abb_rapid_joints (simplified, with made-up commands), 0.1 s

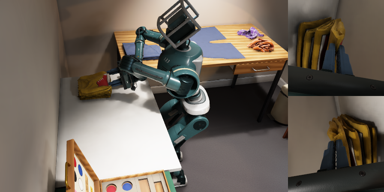R joints 78 55 -112 136 -19 -73 13, 472 -155 91, 96 17 -22, -22 -4 -97, 4. L joints 105 -14 -128 110 39 -106 53, 453 -28 86, 96 16 -23, 23 3 97, 6. Torso joints 302. Base. Camera 335 1350 1100, -6 -78 -63, -100 4 4
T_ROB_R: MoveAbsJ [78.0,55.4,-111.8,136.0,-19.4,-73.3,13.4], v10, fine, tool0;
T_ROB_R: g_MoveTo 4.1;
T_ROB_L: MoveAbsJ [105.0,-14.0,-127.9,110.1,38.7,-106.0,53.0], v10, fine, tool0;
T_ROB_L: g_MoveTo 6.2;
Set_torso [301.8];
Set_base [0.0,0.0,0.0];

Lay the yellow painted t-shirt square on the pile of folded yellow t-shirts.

T_ROB_R: MoveAbsJ [77.4,55.5,-112.1,136.1,-20.3,-73.6,13.6], v30, fine, tool0;
T_ROB_R: g_MoveTo 5.8;
T_ROB_L: MoveAbsJ [104.4,-14.2,-128.3,109.7,38.4,-106.0,53.2], v30, fine, tool0;
T_ROB_L: g_MoveTo 4.1;
Set_base [-0.2,0.0,0.0];
